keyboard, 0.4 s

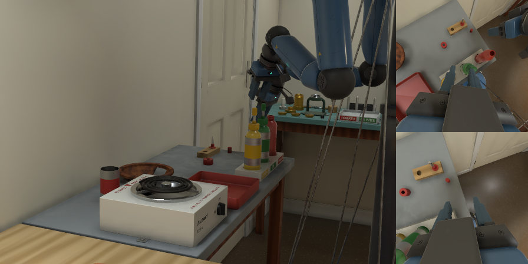R 241 381 2087, -34 91 23, 52 -3 85, 53. L 205 254 1840, -20 87 46, 91 0 41, 32. Base. Camera 521, 0 21 98, 100 -2 0

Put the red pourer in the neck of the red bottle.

R> a95 f12 s2 k3 q9 l5 x19 L> a9 s4 q2
